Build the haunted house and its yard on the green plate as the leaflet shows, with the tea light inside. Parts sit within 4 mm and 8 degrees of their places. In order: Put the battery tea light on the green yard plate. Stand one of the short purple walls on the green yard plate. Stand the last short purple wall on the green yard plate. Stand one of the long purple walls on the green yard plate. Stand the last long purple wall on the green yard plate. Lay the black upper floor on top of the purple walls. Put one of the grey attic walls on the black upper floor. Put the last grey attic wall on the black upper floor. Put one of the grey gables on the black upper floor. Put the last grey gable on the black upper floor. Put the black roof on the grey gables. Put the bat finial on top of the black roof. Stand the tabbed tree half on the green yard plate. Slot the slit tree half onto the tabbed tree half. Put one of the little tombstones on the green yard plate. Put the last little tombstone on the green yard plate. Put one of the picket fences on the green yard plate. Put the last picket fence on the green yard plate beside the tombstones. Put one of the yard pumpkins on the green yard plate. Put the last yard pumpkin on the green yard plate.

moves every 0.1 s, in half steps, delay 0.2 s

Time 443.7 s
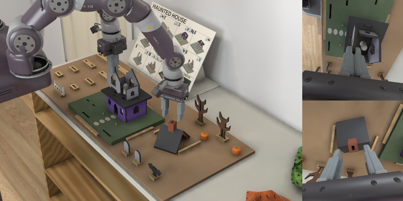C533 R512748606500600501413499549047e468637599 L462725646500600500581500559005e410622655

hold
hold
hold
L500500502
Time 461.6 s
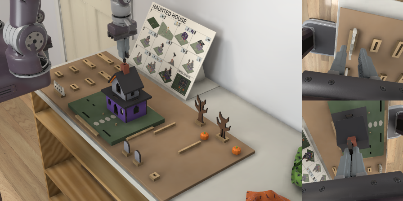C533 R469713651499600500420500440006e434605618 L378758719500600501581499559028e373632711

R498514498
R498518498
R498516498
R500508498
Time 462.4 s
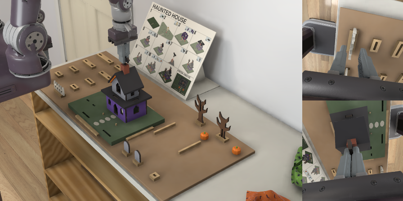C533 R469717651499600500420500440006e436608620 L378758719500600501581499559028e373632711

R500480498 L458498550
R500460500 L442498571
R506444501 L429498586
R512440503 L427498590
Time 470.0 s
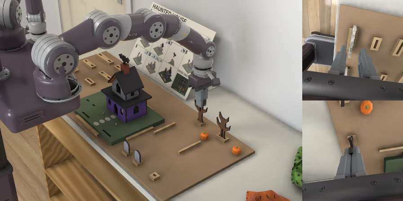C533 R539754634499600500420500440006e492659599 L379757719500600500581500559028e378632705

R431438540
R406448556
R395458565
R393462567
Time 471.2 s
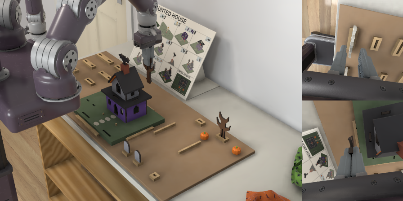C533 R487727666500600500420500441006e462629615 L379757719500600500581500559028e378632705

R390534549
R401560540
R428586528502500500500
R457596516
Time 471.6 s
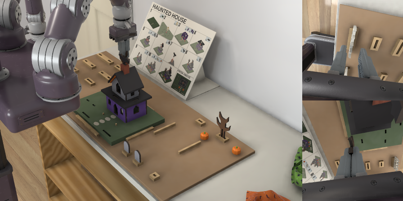C533 R464728678500600500420500440006e449632622 L379757719500600500581500559028e378632705

R480582504
R494554499
R500526498
hold
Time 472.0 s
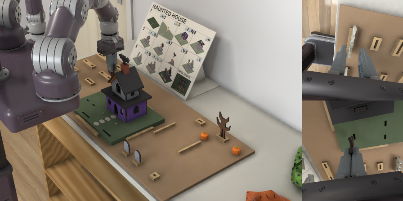C533 R454746683500600500420500440006e444646628 L379757719500600500581500559028e378632705

R500500498
hold
hold
R495500492
R493502489500498502500
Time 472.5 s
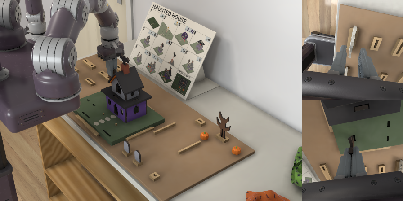C533 R453749683500600501420500441006e444649629 L379757719500600500581500559028e378632705

R493502491
R498504494
R498506496
R500510498
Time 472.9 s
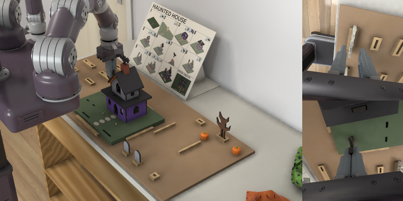C533 R453750682499600501420500440006e444648628 L379757718500600500581500559028e378632705

R500514498
R500518496
R500512496
hold
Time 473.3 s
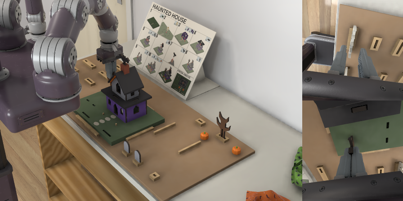C533 R452752682499600500420499440006e444650629 L379757719500600500581500559028e378632705

hold
R500500498500500500522
hold
hold
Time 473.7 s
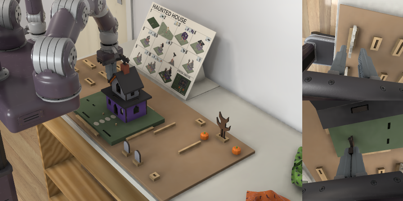C533 R452754682499600501420500440006e444651629 L379757718500600500581500559028e378632705

hold
R498488496
R500472496
R502444498
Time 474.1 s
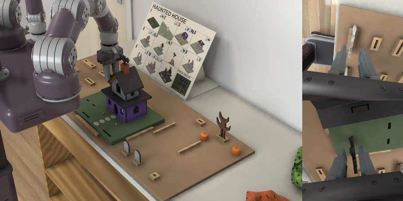C533 R453754682499600500420499440028e444652629 L379757719500600500581500559028e378632705

R508416495
R527406488
R560416477
R591440466
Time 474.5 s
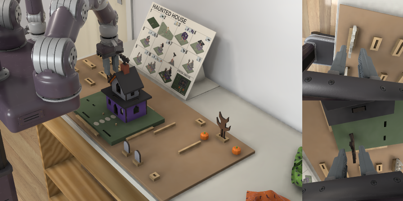C533 R453744682499600501420500440028e444643627 L379757719500600500581500559028e378632705

R615464456
R622482446
R619496434
R612504424
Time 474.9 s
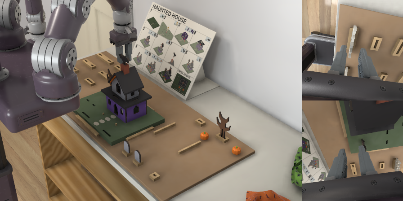C533 R470731676499600501420500440028e453633621 L379757718500600500581500559028e378632705

R607510415
R603512411498502498500
R601516409
R599518409
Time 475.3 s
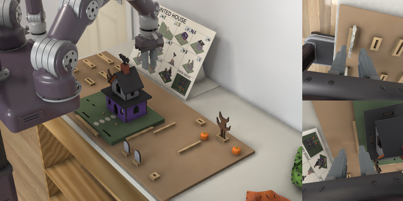C533 R494731662498600501420499440028e466632614 L379757719500600500581500559028e378632705

R601516407
R603514409
R605512411
R605512411
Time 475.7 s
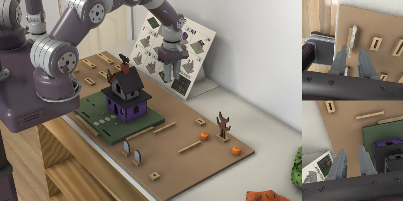C533 R515735644498600501420499441028e479633604 L379757719500600500581500559028e378632705

R605512413
R603520417
R600532421
R579550435
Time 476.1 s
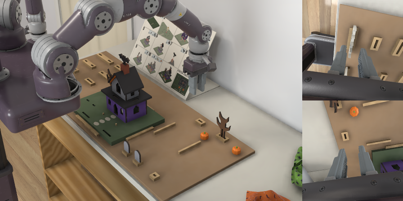C533 R536737627498600501420499441028e491639594 L379757719500600500581500559028e378632705

R549566460
R521568482
R505558494
R500538500
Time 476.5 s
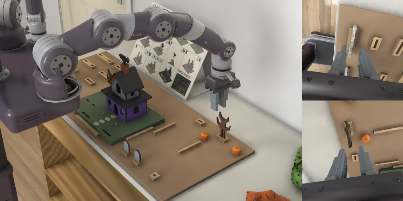C533 R553747614498600501420499440028e499655587 L379757718500600501581500559028e378632705

R500518500
hold
hold
hold
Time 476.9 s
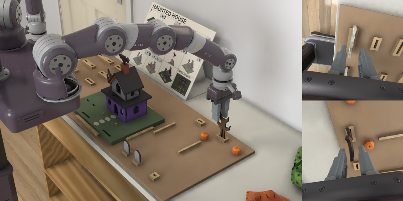C533 R554756614499600501420500440028e500664587 L379757719500600500581500559028e378632705

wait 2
R496498498
hold
R498498498
hold
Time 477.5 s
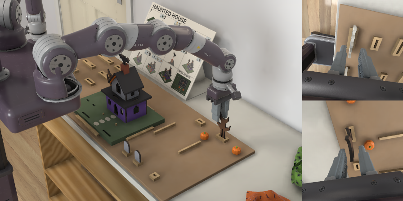C533 R553756614499600501420500440028e500664587 L379757718500600500581500559028e378632705

hold
R500498500
hold
R500498500
hold
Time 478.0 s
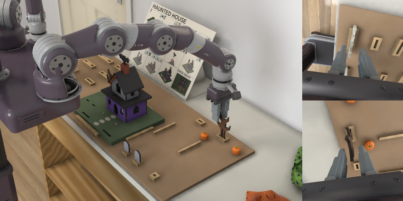C533 R554756614499600501420500440028e500664587 L379757718500600500581500559028e378632705

hold
R500498498500500500472
hold
hold
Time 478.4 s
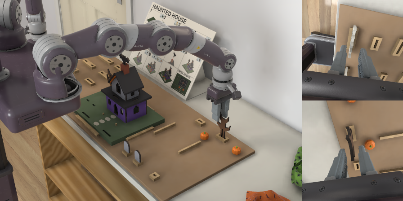C533 R554756615499600501420500440028e500664587 L379757718500600500581500559028e378632705

hold
R498496498
R498480498
R496460500500502500500
R481438516500514500500
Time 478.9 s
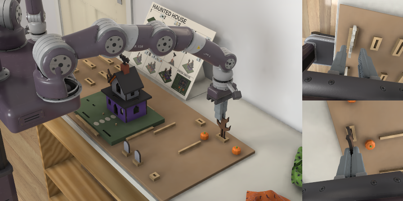C533 R554756615499600500420499440006e500664587 L379757718500600500581500559028e378632705

R461426535500530500500
R437426562500546500500
R419438583500560500500
R410454594500570502500
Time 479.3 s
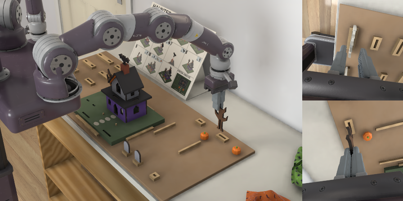C533 R550745618500600501414500449006e498652589 L379757718500600500581500559028e378632705

R408462596500576502500
R406466594500580502500
R403468592502582502500
R401466589502582502500
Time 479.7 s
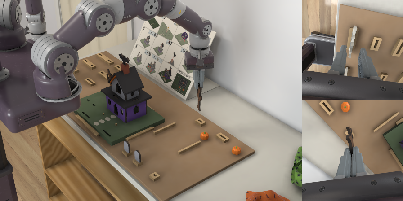C533 R533734637500600500400500494006e487640599 L379757719500600500581500559028e378632705

R397464587502580502500
R392462581500572502500
R388460574500564502500
R385460568500552502500
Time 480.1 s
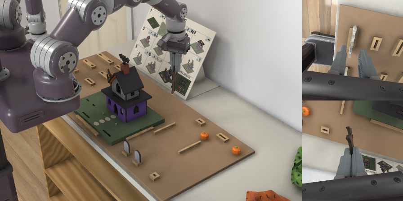C533 R513728655500600500413500549006e475634609 L379757719500600500581500559028e378632705

R383464564502538502500
R378476558502520502500
R376486557500508500500e435490536 Le500502498
R376500555e437504537
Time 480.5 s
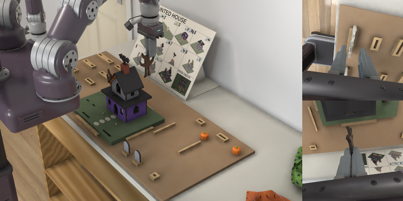C533 R489720670500600500437500578006e462629616 L379757719500600500581500559028e378632705

R382512550500500502500e441514537 Le500502500
R409520538
R440526523
R469530509
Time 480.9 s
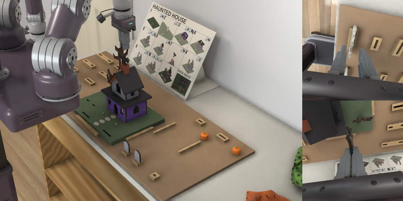C533 R464720682500600499440501580006e449629623 L379757719500600500581500559028e378632705

R490532499
R498522496
hold
hold
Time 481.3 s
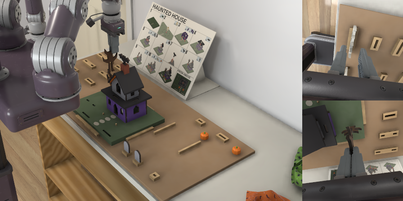C533 R456726685499600500440500580006e445633626 L379757718500600500581500559028e378632705

hold
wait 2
R502498496
hold
hold
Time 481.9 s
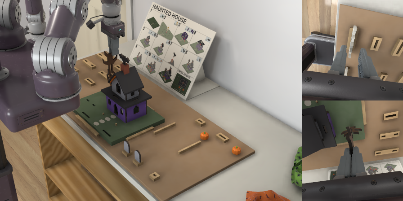C533 R456727685499600500440500580006e445634626 L379757719500600500581500559028e378632705

hold
R500502498
R500506498
R500506498
R498504496
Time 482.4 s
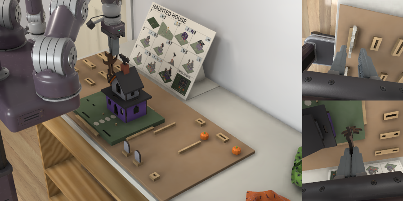C533 R456727685499600500440500580006e445634626 L379757719500600500581500559028e378632705

R498504496
R500504496
hold
hold
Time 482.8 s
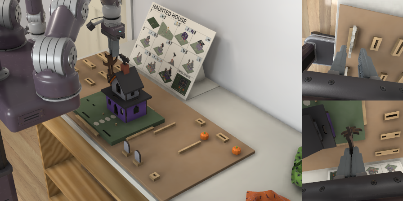C533 R456729685499600500440500580006e445635627 L379757719500600500581500559028e378632705

hold
R498512496
R498528496
R500540498
R500542498
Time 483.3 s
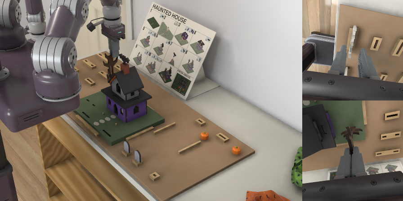C533 R456730685499600500440500580006e445636627 L379757719500600500581500559028e378632705

R500532498
R500518496
R500506496
R500504496
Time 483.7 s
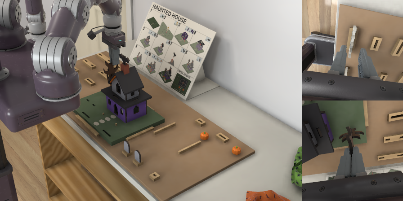C533 R456738685499600499440500580006e446642628 L379757719500600500581500559028e378632705

R500504496
R500504498
hold
hold
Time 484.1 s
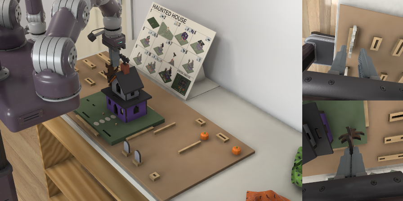C533 R456740685499600500440500580006e446643629 L379757718500600500581500559028e378632705

hold
R500508496
R500520496
R500532496
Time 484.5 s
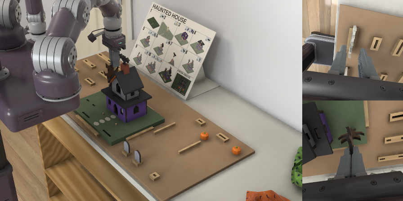C533 R456741685499600500440500580006e446644629 L379757719500600500581500559028e378632705

R500534496
R498532496
R498526498
R500518498
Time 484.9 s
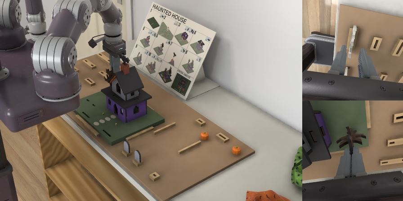C533 R457747685499600499440500580006e446648630 L379757719500600500581500559028e378632705

R500510496
R500502498
hold
hold
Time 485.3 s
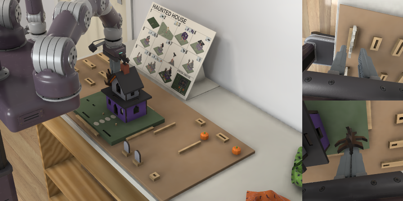C533 R456751685499600500440500580006e446652630 L379757719500600500581500559028e378632705

R500498496
R500498496500500500522
hold
hold
hold
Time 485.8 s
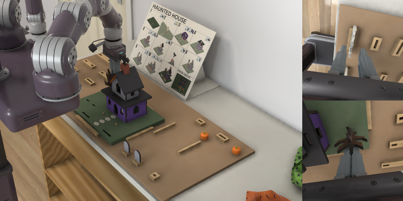C533 R456751685499600500440500580007e446652630 L379757719500600500581500559028e378632705

R500496496
R500482496
R500466496
R496448494502504500500
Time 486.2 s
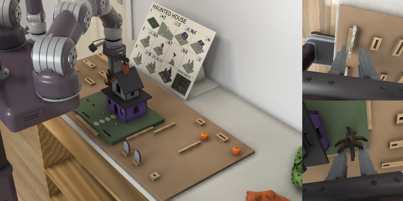C533 R456751685499600499440500580028e446652630 L379757719500600500581500559028e378632705

R491442483500508500500
R472450454500516500500
R454468426500526500500
R444486402500538500500
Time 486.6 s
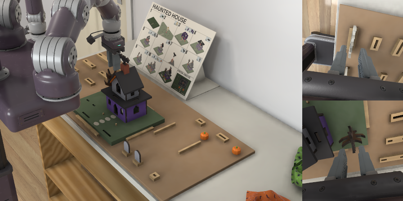C533 R455741683499600500443499582028e445643629 L379757719500600500581500559028e378632705

R444500388498546502500
R462508377498552502500
R485512373498558500500
R518514376500560500500
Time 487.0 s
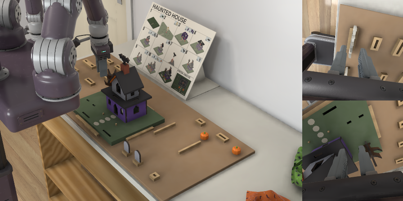C533 R445739663499600501468499595028e440627622 L379757718500600500581500559028e378632705

R540516380500562500500
R554518381498564500500e550486476 Le498502498
R558520383498564500500
R556522383498564500500
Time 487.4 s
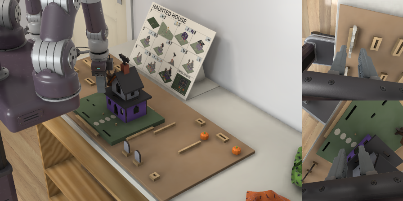C533 R449742638500600501511499599028e443620614 L379757718500600500581500559028e378632705

R552522383500562500500e572508472 Le500500498
R550526381500558500500e582516471
R548530384500552502500e587528461
R549542390498546500500e592544454
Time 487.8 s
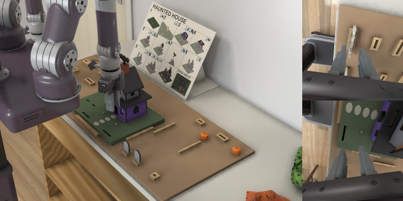C533 R461747614500600500553500585028e456620608 L379757719500600500581499559028e378632705

R542554400498540498500e589560456
R530566429500530498500
R515574461500518498500
R507566485500510498500
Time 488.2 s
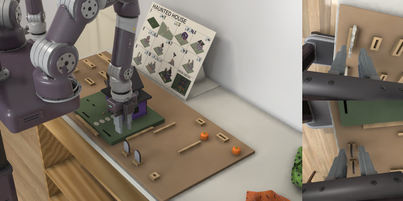C533 R470756594499600500577500564028e475628599 L379757718500600500581500559028e378632705

R501546494
R500524498500500500500
hold
hold
